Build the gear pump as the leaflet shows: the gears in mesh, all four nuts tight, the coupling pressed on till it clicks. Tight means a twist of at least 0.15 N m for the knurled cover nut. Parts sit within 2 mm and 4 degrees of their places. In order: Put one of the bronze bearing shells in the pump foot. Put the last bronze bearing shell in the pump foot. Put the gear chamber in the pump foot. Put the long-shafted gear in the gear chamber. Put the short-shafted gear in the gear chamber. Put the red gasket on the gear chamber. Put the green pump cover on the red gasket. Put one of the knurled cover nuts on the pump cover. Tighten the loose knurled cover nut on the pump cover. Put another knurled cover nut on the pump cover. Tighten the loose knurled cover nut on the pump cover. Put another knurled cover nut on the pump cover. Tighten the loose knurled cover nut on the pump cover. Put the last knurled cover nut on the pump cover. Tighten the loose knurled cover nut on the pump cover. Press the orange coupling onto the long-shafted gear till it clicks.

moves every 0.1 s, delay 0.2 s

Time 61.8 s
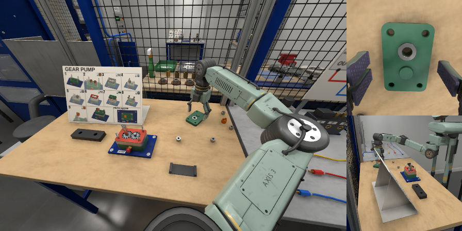C538 R530599378500600500424500565092e570556298

R500515502500501500491
R500509500
hold
hold
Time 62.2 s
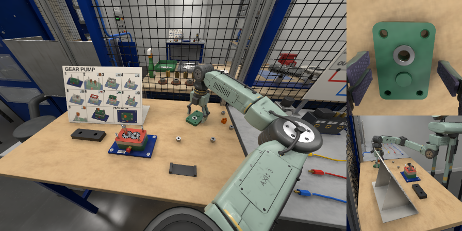C538 R530605379500600500425500567090e570559299

R500500500500500500460
R500500500500500500460
R500500500500500500460
R500500500500500500460
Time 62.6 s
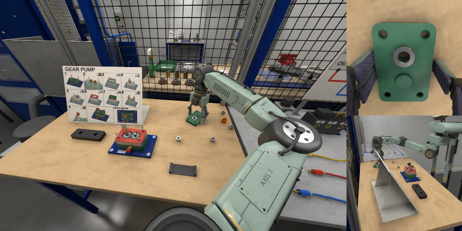C538 R530605379500600500425500567076e570559299

R500500500500500500490
R500500500500500500490
R500498500500500500490
R499487500e498491499
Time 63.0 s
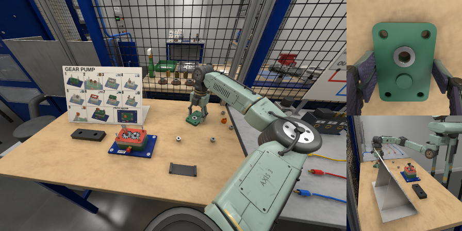C538 R530605379500600500425500567074e570559299

R496474498502502500500e498484496
R481468492511507500500e504481486
R465471486519513500500
R453477481523516502500
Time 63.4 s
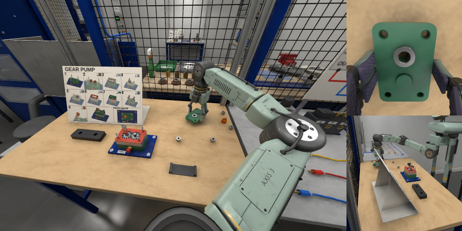C538 R529599378500600502427498568074e570556299

R449480480522517504500e507486481
R449483479517517507500e500485490
R448483479511517509500e495493504
R448484478506516511500e490501516
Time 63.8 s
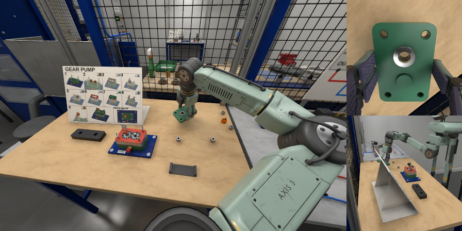C538 R510590371501594533445473579074e573550290

R449484478501515512500
R448483478497516512500e479496527
R449483477493516510500e472496533
R449484477488517508500e464488534
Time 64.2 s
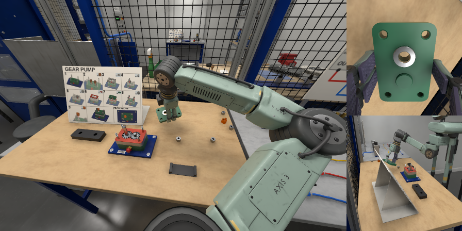C538 R488584361496591540469461587074e570548294

R450484478484517505500e457478530
R450484478481517502500e449474529
R452485478479516499500
R462488482482513498500e454491525
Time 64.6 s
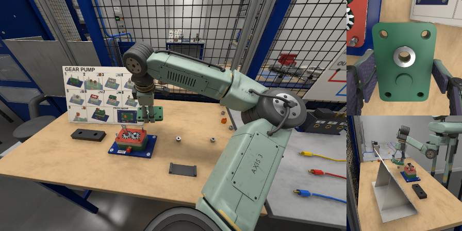C538 R467577352495597524495476597074e556542307

R473491487486510498500e466503522
R486495493e482506513
R495498497498502500500
hold
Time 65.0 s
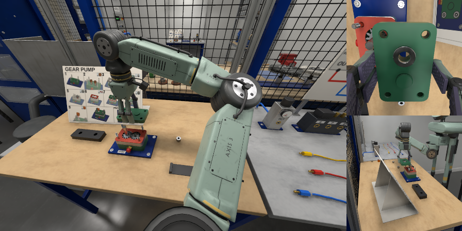C538 R453573345500600501512499599074e537538317

R501498500
R501499499
R500499492
R498499484
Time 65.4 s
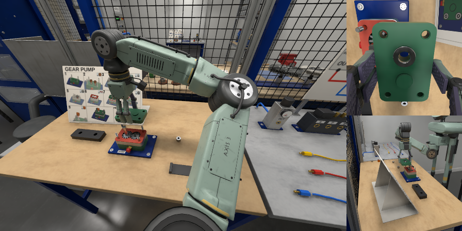C538 R453573345500600501513499599074e535538318

R498499477
R498499476499499500500
R499502480e504498497
R499505486e503499498
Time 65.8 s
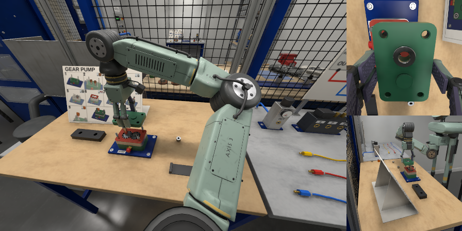C538 R452573338500600501513499599074e536538318

R500505492e502499498
hold
hold
hold
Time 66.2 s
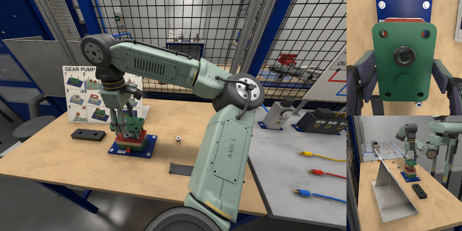C538 R452575333500600500512500599074e538538317

R499500500
R499501500
R499503500
R500504500
R500504499
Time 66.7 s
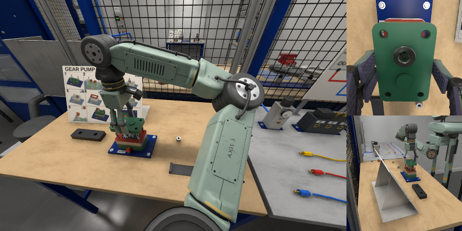C538 R452575333500600500512500599074e537538317

R500504500
R500504500
R500505500
R500505500
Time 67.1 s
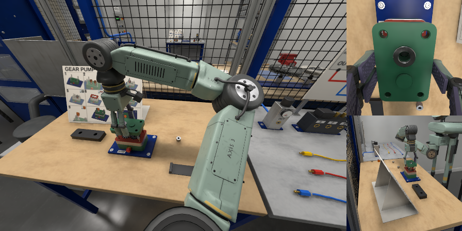C538 R452577333500600500512500599074e538539317

R500505500
R500505500
R500505500
R500504500
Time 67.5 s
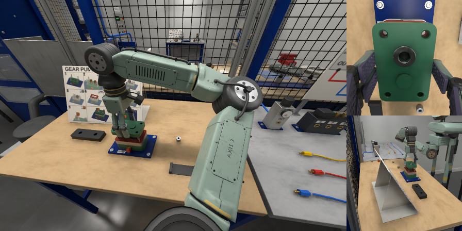C538 R452580333500600500512500599074e538540318

R500504500
R500504499
R501505499
R501505500
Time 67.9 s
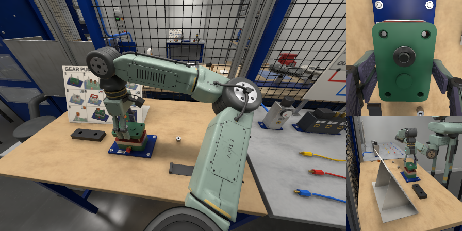C538 R452582333500600500512500599074e538541318

R500504500
R500504500
R500505500
R500505500
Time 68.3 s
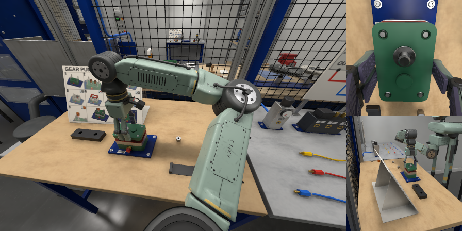C538 R452585333500600500512500599074e539542319

R500505500e501499499
R500504500
R500504500
R500503500
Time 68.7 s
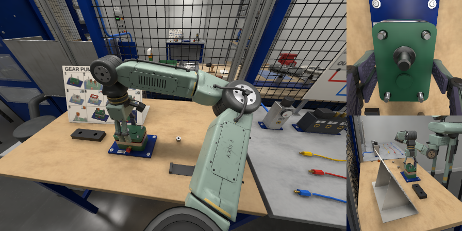C538 R452587333500600500512500599074e539543319

hold
hold
R500501500500500500514
R500500500
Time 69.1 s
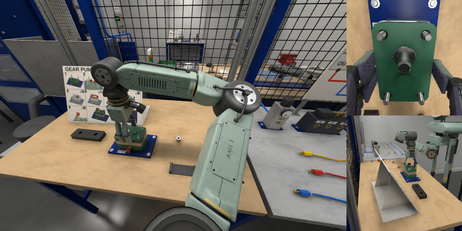C538 R452588333500600500512500599074e540543319

hold
R500497500
R500488500
R501476500500500500460
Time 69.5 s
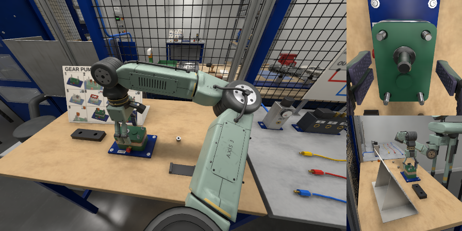C538 R452588333500600500512500599088e540543319

R507467500503495501460e504488492
R515465502508488502460e514491487
R527480504514479503460e530507485
R537499507518472502464e543525483
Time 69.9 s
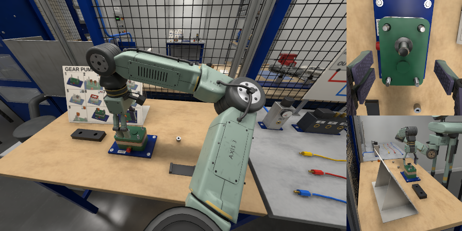C538 R454578333499600503508497600080e540541317

R545513508517466498500e549534480
R549519507514464494500e549527469
R548522506508465490500e543516464
R548523505503465487500e535514466
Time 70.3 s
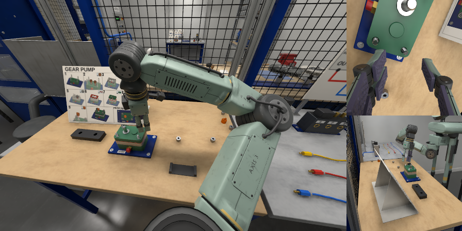C538 R469578336492597524467475591045e555548310

R547524505497464487500e528514470
R548525505491464488500e523504468
R544522505486467490500e515499476
R539520503483471492500e508498486
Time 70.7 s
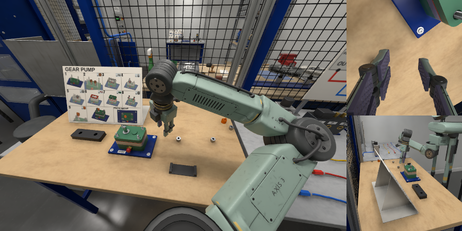C538 R489587338495597523424482562040e571555296

R526519502486479496500e503497493
R516518501491487498500e502499496
R507511500
R502504500
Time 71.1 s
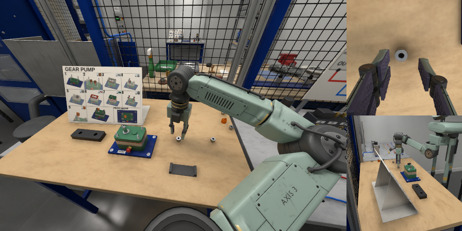C538 R503596339499600501405499532040e576555289

hold
hold
hold
R497505499500499500500
R495511497
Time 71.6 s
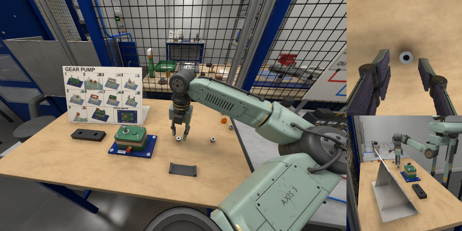C538 R504598339500600500405500530040e576556288

R496514498
R498513499500500500489
R500509500
hold
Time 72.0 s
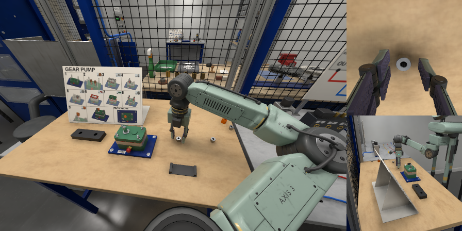C538 R503602339500600500404500529040e577558289

hold
R500499500500500500471
hold
hold
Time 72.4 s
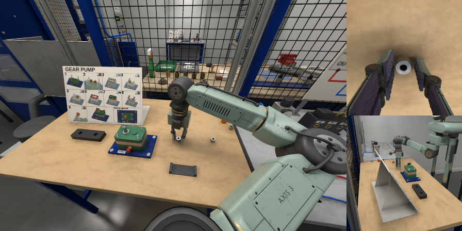C538 R503604339500600500404500529028e577559289

hold
hold
hold
R500498500
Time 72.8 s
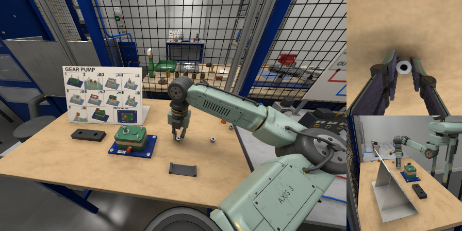C538 R503604339500600500404500529020e577559289

R500489500e498492499
R498478500501497500500e496486499
R488472500505488500500
R477471500509477499500
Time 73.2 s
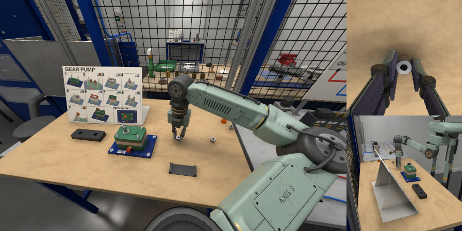C538 R503601339500600500404500529019e576558289

R468474500511468498500e487494518
R464478500510464498500e484494521
R463481499507462498500e480496525
R463481498503462497500e477496528
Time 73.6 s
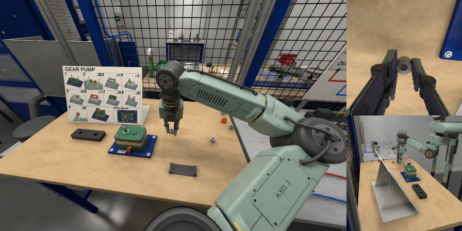C538 R493589339499599512400500494019e573553293

R462480499500462496500e471495532
R463481499497463495500e466494533
R464481498494464495500e462494533
R468484498491467495500e462494529
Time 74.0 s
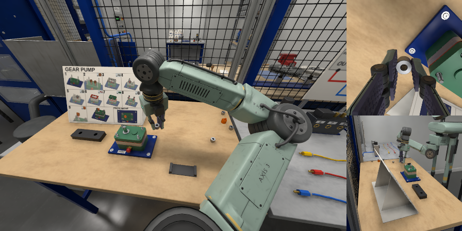C538 R477581338497599514418505443019e563551304

R475491499492475496500
R483498499493482498500
R492501499496491499500
hold
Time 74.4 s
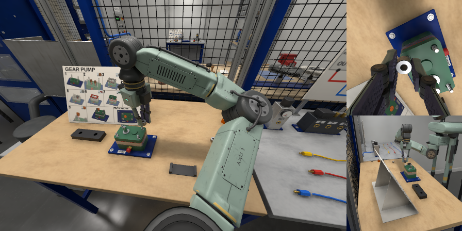C538 R465576337500600502448502414019e548549316

hold
R500500500
hold
R499502500
R499503500
